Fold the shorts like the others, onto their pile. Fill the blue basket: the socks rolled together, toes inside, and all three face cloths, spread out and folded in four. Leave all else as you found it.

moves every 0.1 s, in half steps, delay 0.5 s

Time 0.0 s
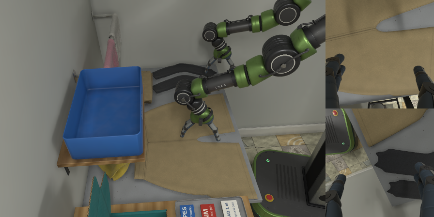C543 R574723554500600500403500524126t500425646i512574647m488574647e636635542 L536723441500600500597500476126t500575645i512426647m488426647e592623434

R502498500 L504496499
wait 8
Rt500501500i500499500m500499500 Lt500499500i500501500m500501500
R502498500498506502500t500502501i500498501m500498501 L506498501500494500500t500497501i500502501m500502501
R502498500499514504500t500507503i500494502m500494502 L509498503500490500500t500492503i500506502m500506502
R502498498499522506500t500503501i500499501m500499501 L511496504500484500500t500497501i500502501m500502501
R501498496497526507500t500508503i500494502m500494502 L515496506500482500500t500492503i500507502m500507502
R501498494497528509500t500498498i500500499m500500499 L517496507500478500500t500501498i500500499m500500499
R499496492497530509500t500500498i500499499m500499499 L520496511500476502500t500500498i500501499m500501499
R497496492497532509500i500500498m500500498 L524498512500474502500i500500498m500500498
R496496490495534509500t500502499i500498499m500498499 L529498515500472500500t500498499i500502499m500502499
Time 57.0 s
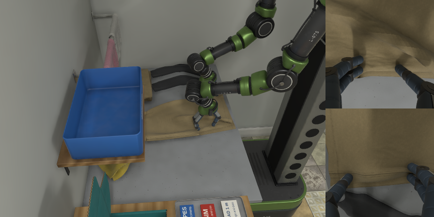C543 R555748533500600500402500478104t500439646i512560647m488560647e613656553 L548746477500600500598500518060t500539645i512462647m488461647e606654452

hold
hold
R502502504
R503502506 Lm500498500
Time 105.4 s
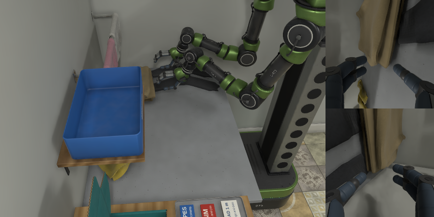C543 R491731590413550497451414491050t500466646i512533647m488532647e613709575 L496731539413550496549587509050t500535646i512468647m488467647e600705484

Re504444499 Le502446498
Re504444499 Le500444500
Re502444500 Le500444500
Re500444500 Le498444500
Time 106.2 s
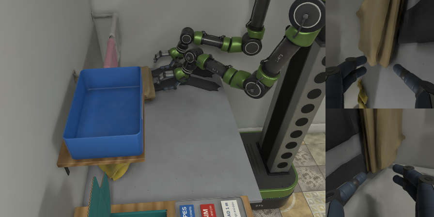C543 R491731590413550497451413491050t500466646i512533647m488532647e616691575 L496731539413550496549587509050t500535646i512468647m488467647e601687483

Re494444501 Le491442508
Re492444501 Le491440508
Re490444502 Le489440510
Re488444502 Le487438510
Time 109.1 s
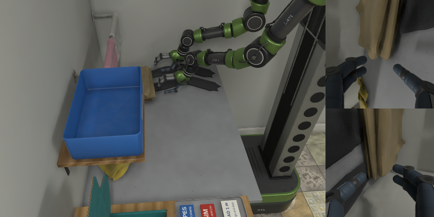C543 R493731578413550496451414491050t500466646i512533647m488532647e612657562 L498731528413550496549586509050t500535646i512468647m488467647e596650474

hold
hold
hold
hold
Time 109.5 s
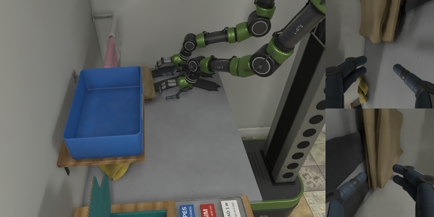C543 R494731572413550497450414491050t500466646i512533647m488532647e612657559 L499731522413550496549586510050t500535646i512468647m488467647e596649473

hold
hold
hold
hold
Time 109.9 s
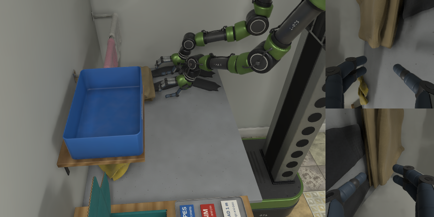C543 R493731573413550496451414491050t500466646i512533647m488532647e613657559 L499731523413550496549586509050t500535646i512468647m488467647e597650472

hold
hold
E504513
E512537
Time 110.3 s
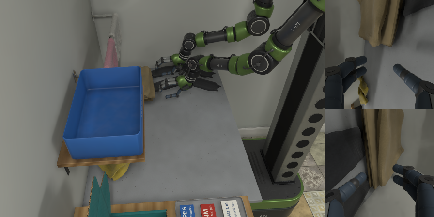C543 R493731573413550496451414491050t500466646i512533647m488532647e613657559 L499731523413550496549586509050t500535646i512468647m488467647e596649472

E520561
E523568
E518553
hold
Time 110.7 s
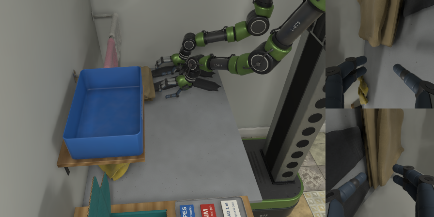C543 R493731573413550497451414491050t500466646i512533647m488532647e613657559 L499731523413550496549586509050t500535646i512468647m488467647e597649472

hold
hold
hold
hold
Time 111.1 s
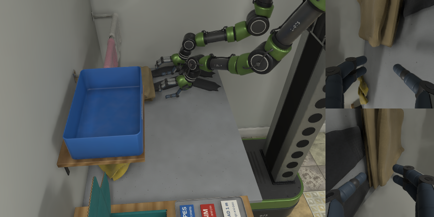C543 R493731573413550496451414491050t500466646i512533647m488532647e613657559 L499731523413550496549586509050t500535646i512468647m488467647e596649472

hold
R506498498500502496500 L504496494504496498500
R510498497500504492500 L505494486508494494500
R518496495497506488500 L510490473511490489500
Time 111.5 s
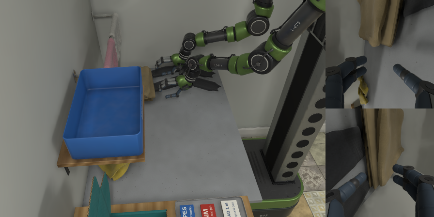C543 R493731573413550496451414491050t500466646i512533647m488532647e613657559 L499731523413550496549586509050t500535646i512468647m488467647e597649472

R526496493497508486500t500501500i500499500m500499500 L516488463513488487500
R533496490497508484500 L523484449515486485500
R543498489497510482500 L527482438517486483500
R549498489497510480500 L532480426519484481500
R555498487497512478500t500501500i500499500m500499500 L533478420521484481500t500499500
R561498486497512478500 L537478414521482481500
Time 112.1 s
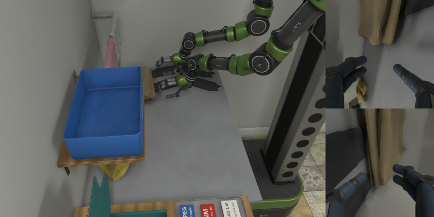C543 R495731573416554498447416493050t500466646i512533647m488532647e613657559 L499730520416553495552584515050t500535646i512468647m488467647e599651469

R567500484497512476500 L537478410521482481500
R569500484497512476500 L539478406521482481500
R571500484497512474500 L539478404521482481500
R573500484497512474500 L539480404521482481500
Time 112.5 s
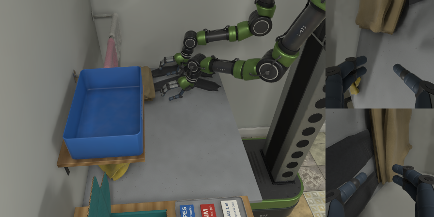C543 R502731572421562501438421497048t500466646i512532647m488532647e617657558 L504728511422562494558577527050t500535646i512468647m488467647e606654461

R573500486495512474500t500501500i500499500m500499500 L537484406521480479500
R573502486495512476500 L537488410521482479500
R571502486495512476500 L533490414519482481500
R571502484497512476500 L531494420517480485500
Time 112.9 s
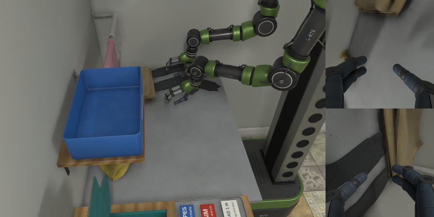C543 R512732569430572505428430503047t500467646i512531647m488531647e622657558 L510725496430571494563566542049t500534646i512468647m488467647e614656453

R567502486497512476500t500501500i500499500m500499500 L532496422515476487500
R563502486497512476500 L531500420513472489500
R559502489495512476500 L533500418513472489500t500499500i500501500m500501500
R555504489495512478500 L533502414514470491500
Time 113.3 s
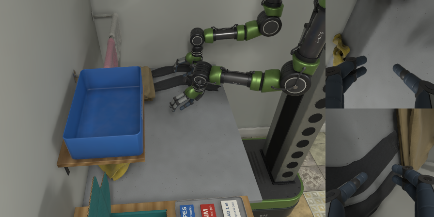C543 R524732567442581507420441510046t500468646i512531647m488531647e627657557 L516723481439579497565552555049t500534646i512468647m488467647e621657449

R553506489495512478500t500501500 L533500412514470491500
R554508491493512480500 L535502408513470489500
R554510491493512480500i500499500m500499500 L535502406513470489500
R554512491493514480500 L537502406513470489500
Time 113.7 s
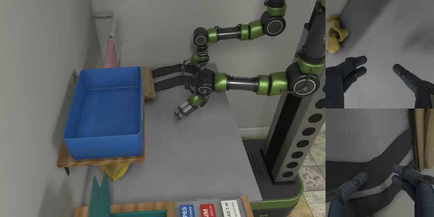C543 R535733565453588509414452517044t500468646i512530647m488530647e630656557 L521722468446584497561542568049t500534646i512468647m488467647e626657448

R554514491493514478500 L535502406513470489500
R552514491493514478500 L535502408513470489500
R552516491493512480500t500501500 L533502408513470489500t500499500m500501500
R548516493493512480500 L533502410513470489500
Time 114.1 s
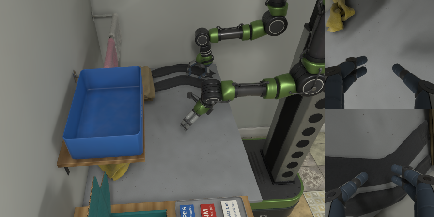C543 R544734563465593509410464524044t500469646i512530647m488530647e632656557 L526723454451587495550533580048t500533646i512468647m488468647e630657448

R546518493493512480500i500499500m500499500 L533502412514470491500
R542518494493512482500 L531502416512470491500
R538520494493512482500 L530502422512472491500i500501500
R532518494495510484500 L528504426511474489500
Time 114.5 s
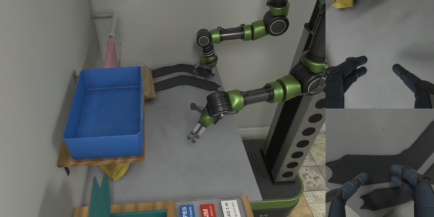C543 R553736562476597507409475532043t500469646i512529647m488529647e633656557 L531723439457590495538523589048t500533646i512468647m488468647e630657450

R526518495495508484500 L526502432511474489500
R520518497495506488500 L523502439512476491500
R516520497495504490500 L521502445510476491500t500499500i500501500m500501500
R514522497496502492500 L517502453510478493500
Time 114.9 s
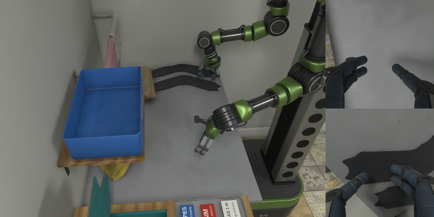C543 R560739560487599505409486539041t500470646i512529647m488528647e633656557 L536724425463593495524514596047t500532646i512468647m488469647e628657450

R512522497 L516500461508480494500
R510518499498500494500 L512500473508482494500
R506514500 L509498481508484494500
hold
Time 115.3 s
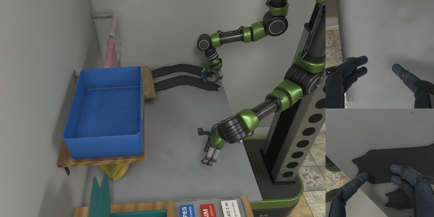C543 R564743559495600503410495544041t500470646i512528647m488528647e631656557 L540724414469595497510506599046t500532646i512469647m488469647e625657448

hold
hold
hold
hold
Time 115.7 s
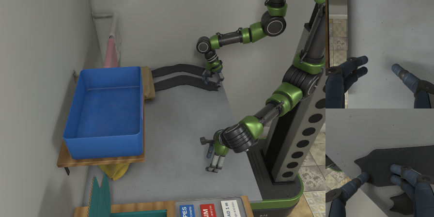C543 R566746559499600501410499544041t500470646i512528647m488528647e629657557 L543725408472596498499501600045t500532646i512470647m488470647e623657446

L502500500
R502500502
R500502504
hold
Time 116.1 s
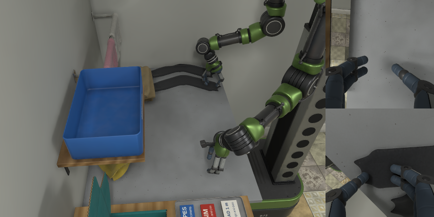C543 R566747559500600501410499544041t500470646i512528647m488528647e629657557 L543725407474597499496500600045t500532646i512470647m488470647e622657446

hold
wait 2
R502502500
R502506500
R502508500
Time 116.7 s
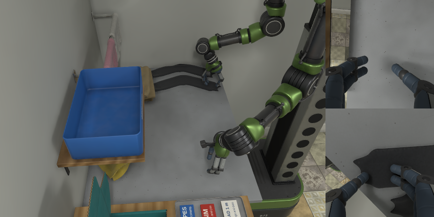C543 R566747559500600501410499544041t500470646i512528647m488528647e628657557 L543725407474597499496500600045t500532646i512470647m488470647e622657446

R502508500
hold
hold
Rt500501500
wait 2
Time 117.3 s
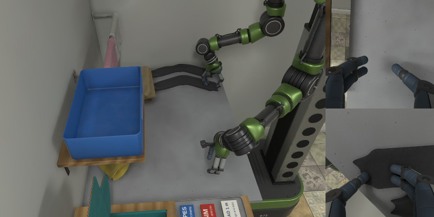C543 R566748559500600501410499544041t500470646i512528647m488528647e628657557 L543725407474597499496500600045t500532646i512470647m488470647e622657446

R500504502t500503499i500498499m500498499
Rt500509498i500493499m500493499
R498504504t500516495i500488497m500488497
R498502504t500522492i500482495m500482495
R496502504t500519493i500483495m500483495
Rt500512496i500488497m500488497
R496500502t500503501i500494500m500495500
R496498502t500498504i500499502m500499502
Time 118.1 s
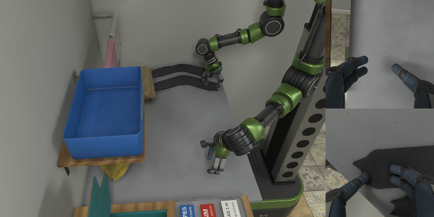C543 R565748559499600501410499544032t500475644i512525646m488525646e628657557 L543725407474597499496500600045t500532646i512470647m488470647e622657446

R494498504t500495504i500502502m500502502
Rt500496503i500502502m500502502
R496500504t500496503i500503502m500503502
R496500502i500501502m500502502
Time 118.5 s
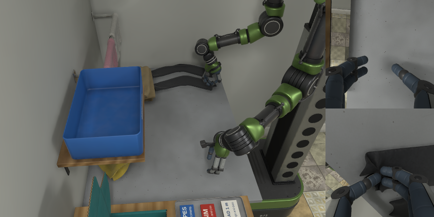C543 R565749560500600501410499544000t500496638i512508641m488508641e627657557 L543725407474597499496500600045t500532646i512470647m488470647e622657446

R496500504t500499501i500500501m500500501
R496502504t500501500i500498500m500498500
R496502504t500505499i500496499m500495499
R496502504t500506498i500495498m500495498
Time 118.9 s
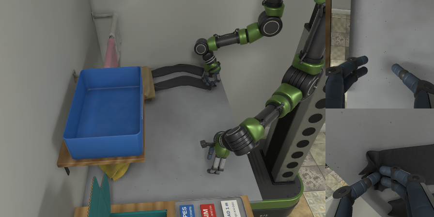C543 R564749560500600501410499544000t500492642i512509644m488509644e626657557 L543725407474597499496500600045t500532646i512470647m488470647e622657446

R496502502t500511495i500491496m500491496
R496502502t500508496i500493497m500493497
Rt500505498i500495499m500495499
Rt500503499i500497499m500497499
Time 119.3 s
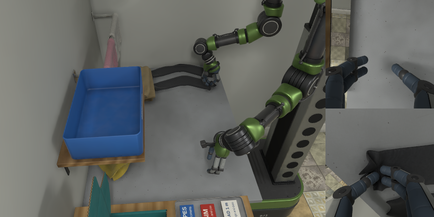C543 R563748561500600501410499544001t500491643i512509645m488509645e625657557 L543725407474597499496500600045t500532646i512470647m488470647e622657446

R500500502t500505498i500495498m500495498
Rt500513493i500490495m500489495
Rt500514493i500489495
Rt500514493i500489495m500489495
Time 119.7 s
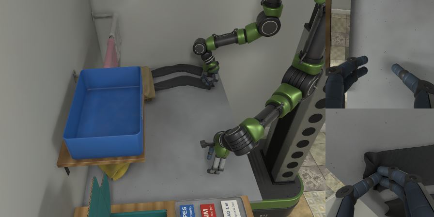C543 R562749561500600501410499544000t500496641i512504643m488505643e624657557 L543725407474597499496500600045t500532646i512470647m488470647e622657446

Rt500513493i500489495m500489495
Rm500488495
Rt500513492i500488494
Rm500488494
Rt500514492
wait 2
R500496500
R498490500500500504500
R496482502502500506500
R494476502502500508500
R494472502504500508500
R494472502504500508500
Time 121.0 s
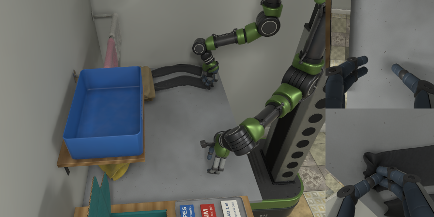C543 R562749561500600501410499544000t500498641i512503643m488503644e624657557 L543725407474597499496500600045t500532646i512470647m488470647e622657446

R494474502504500508500t500513493
R494480502
R498488502502500504500
Rm500488494
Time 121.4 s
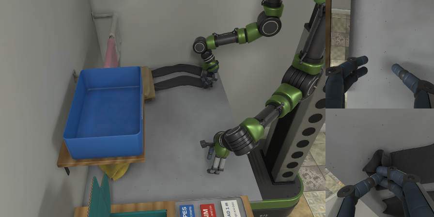C543 R561746562497600502410496544000t500499641i512503643m488503644e626657557 L543725407474597499496500600045t500532646i512470647m488470647e622657446

R500498502500500502500
R500498500
hold
hold
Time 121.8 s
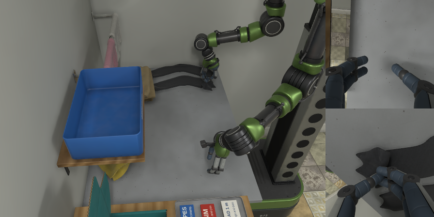C543 R559742562493600504411492544000t500499641i512503643m488503644e629657557 L543725407474597499496500600045t500532646i512470647m488470647e622657446

Rt500511494i500490495m500490495
Rt500502499i500498499m500498499
Rt500491503i500508502m500508502
R500500500500500498500t500488504i500510503m500510503
R498500500t500486503i500512502m500512502
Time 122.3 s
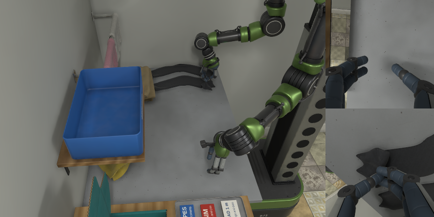C543 R559742562492600504411491544000t500499641i512503643m488503644e629657557 L543725407474597499496500600045t500532646i512470647m488470647e622657446

R496500500t500492502i500507501m500507501
R496500500t500492501i500508501m500508501
R496500498498500498500i500505500m500505500
Rt500493500i500507500m500507500
R496500498t500496500i500504500m500504500
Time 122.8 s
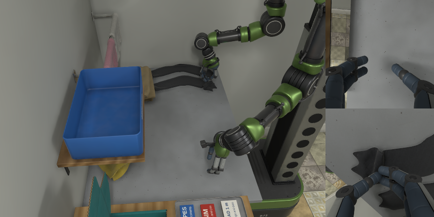C543 R559742562492600504411491544003t500490644i512510646m488510646e628657557 L543725407474597499496500600045t500532646i512470647m488470647e622657446

R496500498t500494500i500506500m500506500
R494500498
R494500498500500498500t500494500i500506500m500506500
Ri500504500m500504500
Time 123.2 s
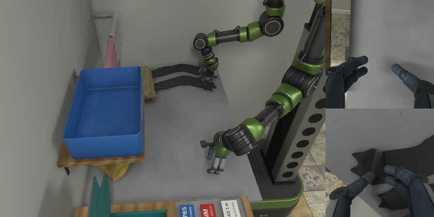C543 R558742562493600504411492544020t500481645i512518646m488518647e627657557 L543725407474597499496500600045t500532646i512470647m488470647e622657446

R496500498498500498500t500494500i500506500m500506500
R496500498t500496500i500504500m500504500
R496500500498500498500t500494500i500506500m500506500
R496500500t500496500i500504500m500504500
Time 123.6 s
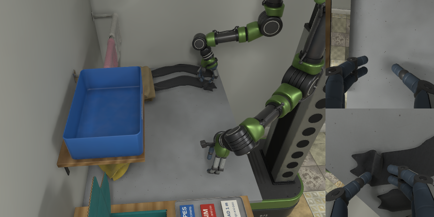C543 R557742561494600503411493544032t500475645i512524646m488524647e626657557 L543725407474597499496500600045t500532646i512470647m488470647e622657446

R498502500t500494500i500506500m500506500
R498502498500500498500t500497500i500504500m500504500
Rt500494500i500506500m500506500
R498500500
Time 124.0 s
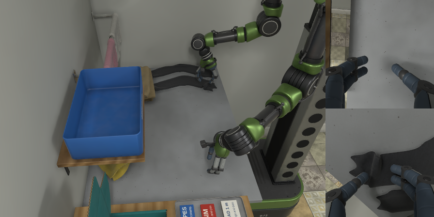C543 R556742561495600503411494544044t500469645i512530646m488530647e624657557 L543725407474597499496500600045t500532646i512470647m488470647e622657446

R500504500498500498500
R500506500
R502510500498500496500
R502514502
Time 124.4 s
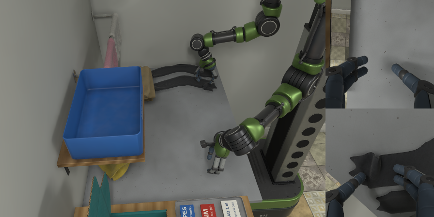C543 R556742561496600502410496544055t500463645i512535646m488535647e623657558 L543725407474597499496500600045t500532646i512470647m488470647e622657446

R502516502498500496500
R502518502
R500516500
R502516500500500498500
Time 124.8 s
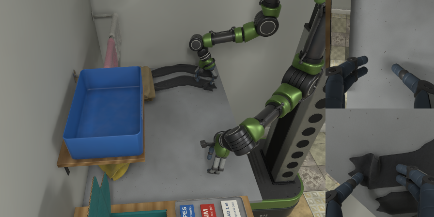C543 R555743561497600502410497544062t500459645i512539646m488539647e621657558 L543725407474597499496500600045t500532646i512470647m488470647e622657446

R502514500
R502512500
R500508502
R500506502
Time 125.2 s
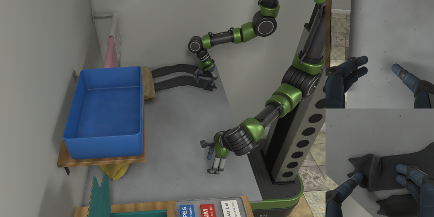C543 R556746561499600501410499544062t500459645i512539646m488539647e619657558 L543725407474597499496500600045t500532646i512470647m488470647e622657446

Rm500501500
hold
hold
Rt500502500i500498500m500498500
